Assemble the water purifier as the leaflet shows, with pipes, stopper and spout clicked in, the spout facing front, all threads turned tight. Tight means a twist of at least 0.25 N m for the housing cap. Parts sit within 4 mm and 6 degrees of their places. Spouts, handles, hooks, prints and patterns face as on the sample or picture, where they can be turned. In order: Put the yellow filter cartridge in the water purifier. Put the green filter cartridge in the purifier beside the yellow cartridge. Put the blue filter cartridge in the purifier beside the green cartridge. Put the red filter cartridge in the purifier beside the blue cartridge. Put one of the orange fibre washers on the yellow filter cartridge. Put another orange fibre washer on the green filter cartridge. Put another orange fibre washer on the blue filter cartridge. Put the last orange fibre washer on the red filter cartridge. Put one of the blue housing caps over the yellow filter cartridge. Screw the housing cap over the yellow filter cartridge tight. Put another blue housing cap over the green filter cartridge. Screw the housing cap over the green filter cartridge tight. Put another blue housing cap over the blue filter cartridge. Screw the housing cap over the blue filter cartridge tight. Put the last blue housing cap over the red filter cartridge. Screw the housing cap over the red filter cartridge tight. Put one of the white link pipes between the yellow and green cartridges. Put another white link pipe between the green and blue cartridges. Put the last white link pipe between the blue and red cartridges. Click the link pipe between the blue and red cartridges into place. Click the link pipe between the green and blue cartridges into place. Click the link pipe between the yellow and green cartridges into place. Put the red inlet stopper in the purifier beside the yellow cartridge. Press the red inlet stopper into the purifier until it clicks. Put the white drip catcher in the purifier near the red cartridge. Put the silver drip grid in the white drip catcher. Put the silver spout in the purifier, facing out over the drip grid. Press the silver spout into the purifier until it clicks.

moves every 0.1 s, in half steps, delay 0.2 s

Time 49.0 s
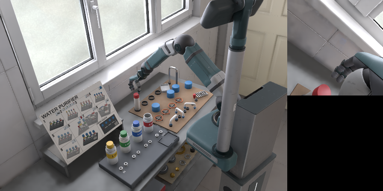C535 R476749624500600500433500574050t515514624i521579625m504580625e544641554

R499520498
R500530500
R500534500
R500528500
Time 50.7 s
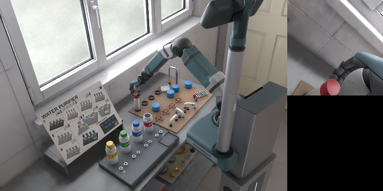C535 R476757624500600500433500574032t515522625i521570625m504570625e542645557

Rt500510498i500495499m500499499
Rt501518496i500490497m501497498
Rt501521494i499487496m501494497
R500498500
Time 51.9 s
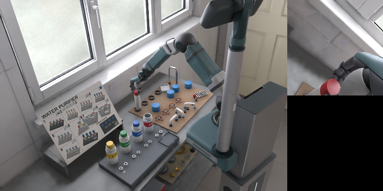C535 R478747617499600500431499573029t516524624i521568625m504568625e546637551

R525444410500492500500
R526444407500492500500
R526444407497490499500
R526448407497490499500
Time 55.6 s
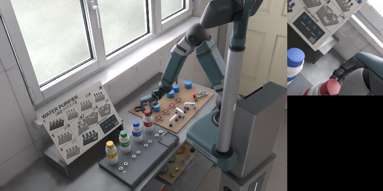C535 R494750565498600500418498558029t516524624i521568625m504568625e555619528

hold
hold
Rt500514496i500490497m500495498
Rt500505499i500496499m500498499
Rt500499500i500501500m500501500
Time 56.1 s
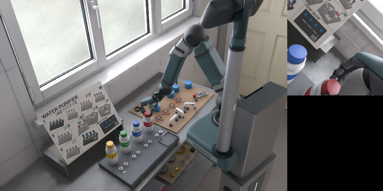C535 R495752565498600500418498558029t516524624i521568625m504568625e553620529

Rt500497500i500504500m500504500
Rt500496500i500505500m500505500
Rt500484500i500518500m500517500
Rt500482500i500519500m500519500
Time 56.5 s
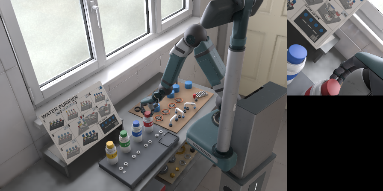C535 R495752565498600500418498558034t515521624i521571625m504571625e553620529

hold
Rt500494500i500505500
Ri500501500m501501500
hold
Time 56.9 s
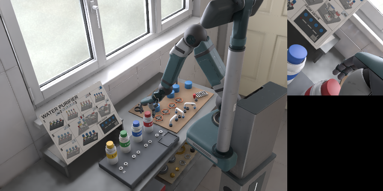C535 R495752565498600500418498558071t515504624i521590626m504590625e553620529

R500492500
R501484502
R506484513500504500500
R515490526500508500500
R522508541500510500500
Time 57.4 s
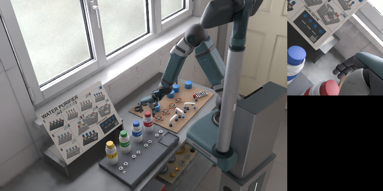C535 R495750565498600500418498558072t515503625i521590626m504590625e554619528

R529528555499514498500
R533554564499516498500
R535572568502516499500
R537580569502516499500
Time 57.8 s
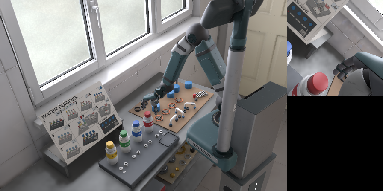C535 R499752573498600500423499564072t515503625i521590626m505590625e555620533

R537580567499516498500
R533574560499514498500
R529562551502512499500
R522544536502508499500
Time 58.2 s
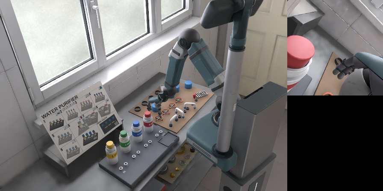C535 R506768587499600500432500573072t515503625i521590626m505590625e549632548

R516526523
R508512512502502499500
hold
hold
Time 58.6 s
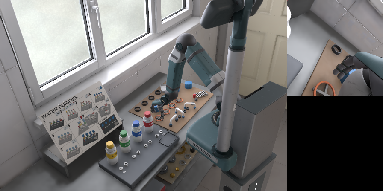C535 R511779595500600500437500577072t515503625i521590626m505590625e547641557

hold
R502508499
R501516497
R499524498
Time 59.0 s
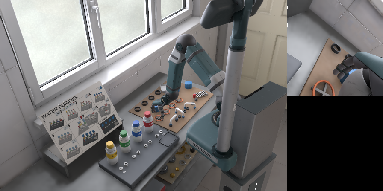C535 R511779596500600500437500578072t515503625i521590626m505590625e547642557

R499528498500500500500
R500522500
R500514500
R500506500
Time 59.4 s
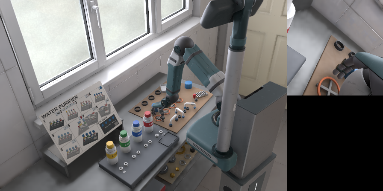C535 R511785595500600500437500578072t515503625i521590626m505590625e545646559

R500502500
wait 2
Rt500504500i500496500m500495500
hold
Rt500504500i500496500m500495500
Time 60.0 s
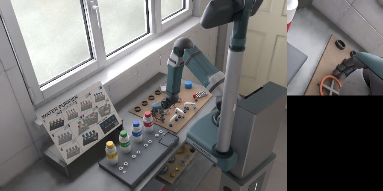C535 R511786596500600500437500578072t515503625i521590626m505590625e544647560

Rt500504500i500496500m500495500
Rt500504500i500496500m500495500
Rt500504500i500496500m500495500
Rt500504500i500501500m500495500
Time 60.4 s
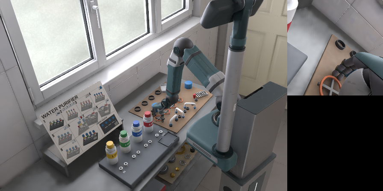C535 R511786596500600500437500578062t515508625i521585626m505584625e544647560

Rt500504500i500501500m500495500
Rt500501500i500499500m499500500
Rt500505500i500496500m500499500
Rt500509499i500493499m500498499
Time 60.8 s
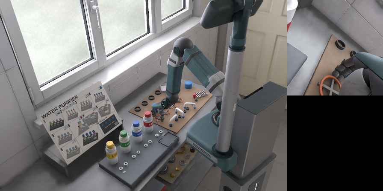C535 R511786596500600500437500578055t515511625i521584626m505579625e544647560

Rt500510499i500493499m500496499
R502498499t500510499i500492500m500493499
R502494499m500492499
R500482496i499493500
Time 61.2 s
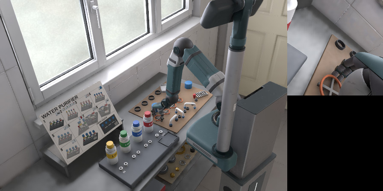C535 R511786596500600500437500578052t516514624i521581625m504580625e544647560

R497468493t499509499
R490450489501496502500i499495499
R485432478503494501500
R478420468501490502500
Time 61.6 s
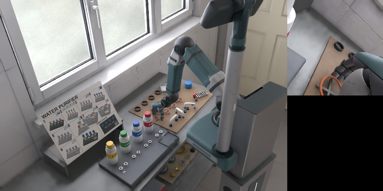C535 R511782595500600500437500578051t516513624i521580626m504579626e546644558

R471414458501488502500
R466412452501486502500
R461412448502486504500
R457420443502484504500
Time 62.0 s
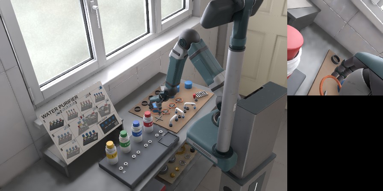C535 R506765589499600502432498573051t515513624i521579625m504578626e550631547

R452432437504480503500
R447450428504478503500
R441466420503478505500
R436482413503476505500
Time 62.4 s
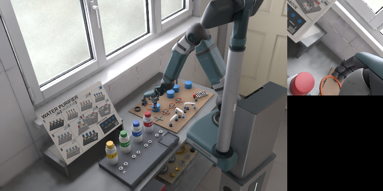C535 R497748577496600504423495564051t515513624i521579625m504578626e556619532

R434494410503474505500
R433498408503474507500
R432500406502474508500
R433500408501476506500
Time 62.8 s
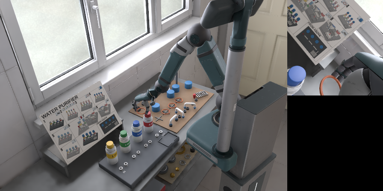C535 R484743559492600505413490548051t515513624i521579625m504578626e555617524

R432500406501476506500
R432502406502476508500
R432502406502476508500
R433504408500478509500
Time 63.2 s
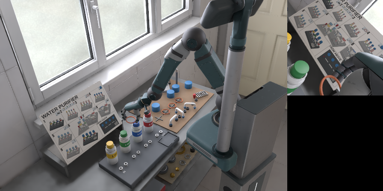C535 R470742539486599505406485530051t515513624i521579625m504578626e549619517

R435508407500480509500
R438512412499480507500
R445512422501484506500
R458510440500488504500
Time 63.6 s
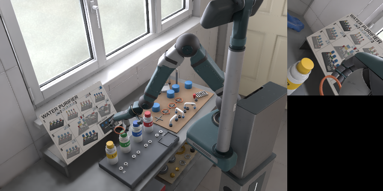C535 R456743520480598503403480514051t515513624i521579625m504578626e541623511

R471508458500492504500
R484504477
R495502489
R498500496498500501500
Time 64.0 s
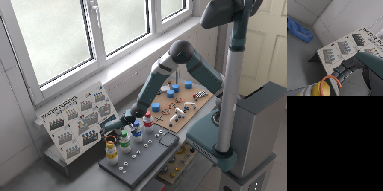C535 R446745507476597501403476504051t515513624i521579625m504578626e535627507

hold
hold
R502510499
R504520500502498499500t498511499i500496500m501494498
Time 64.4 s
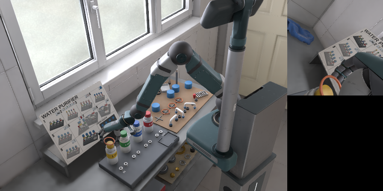C535 R445746505476597501403476504051t515513624i521579625m504578626e534628506

R504528500
R504530500
R502524499
R500516500t501510499
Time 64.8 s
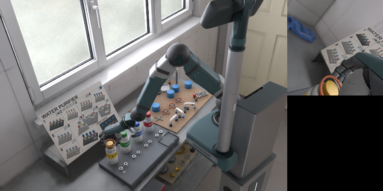C535 R446750505476597501403476503051t514513624i521580625m504579625e532630506

R496508502
R494504501499500498500
R494504501498500487500
R494504501498500477500
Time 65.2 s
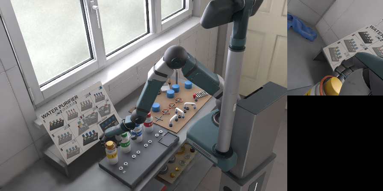C535 R445753505476597501403476503051t514513624i521580625m504579625e530632506

R494504501499500474500
R494506501499500474500
R497516499499500480500
R500524500501500488500
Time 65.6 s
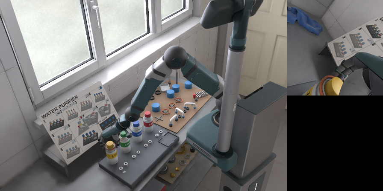C535 R445755505493600500400493503051t514513624i521579625m504579625e529633506

R500518500
R500506500499500498500t502511499
hold
hold
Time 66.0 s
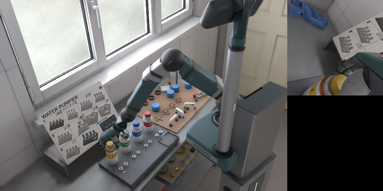C535 R445759505501600500400501503051t514513624i521579625m504578625e527635506

Rt501508499i499497499m500495499
Rt500503500i500499500m500498500
Rt500499500i500501500m500501500
Rt500497500i500503500m500503500
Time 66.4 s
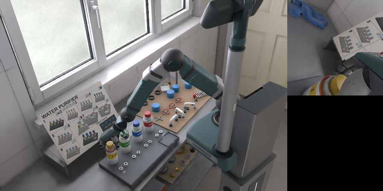C535 R445759505501600500400501503051t515513624i521580625m504578625e527636506

Rt500495500i500505500m500505500
Rt500491500i500509500m500510500
Rt500494500i500507500m500508500
Rt500497500i500503500m500504500
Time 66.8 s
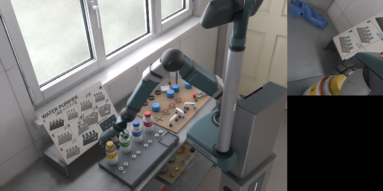C535 R445759505501600500400501503060t515509624i521584625m504583625e527636506

R501498502m500501500
R501492502
R500482500
R501468502500500500500
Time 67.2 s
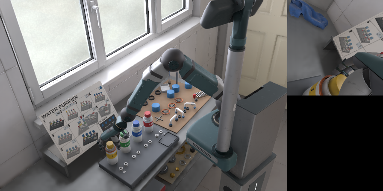C535 R445758505501600500400501503070t515504624i521589625m504589625e527635506

R505456506
R514452524500504500500
R524456542500508500500
R535468563500514500500
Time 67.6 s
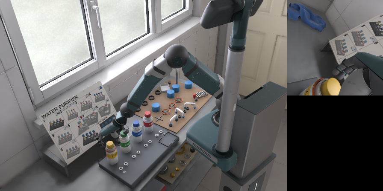C535 R445751507501600500400501504070t515504624i521589625m504589625e530632506

R544480581500518500500
R549488592500520500500
R553492596500522500500
R554496598500522500500
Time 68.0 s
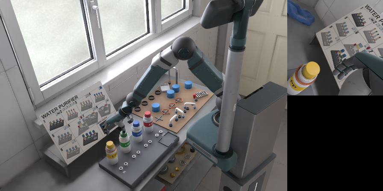C535 R454744521500600500401500515070t515504624i521589625m504589625e538625511

R555500600501522497500
R553500601501524497500
R553500601500524500500
R556500602500524500500
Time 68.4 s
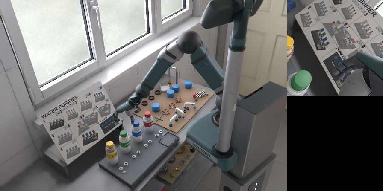C535 R465744542501600500405501532070t515504624i521589625m504589625e545622518

R556500602502524499500
R553502601502524499500
R555508600500524500500
R554518598500524500500
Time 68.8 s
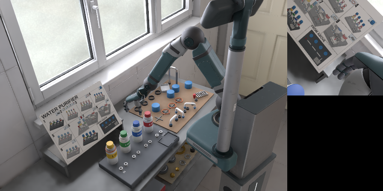C535 R476743563500600500413500549070t515504624i521589625m504589625e549621526

R552528595502522499500
R551540591502520499500
R550548589502520499500
R550554589500520500500
